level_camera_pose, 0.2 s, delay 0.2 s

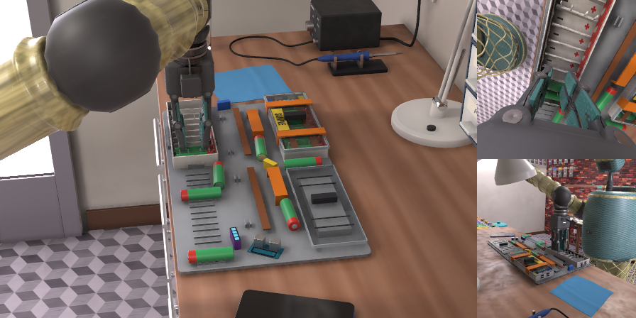R -93 667 1209, 0 100 1, 99 0 13, 26. Camera 713, -1 51 86, 100 2 0
R477667552500600501599500513026

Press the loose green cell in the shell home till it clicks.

R477671552500600501599500513026
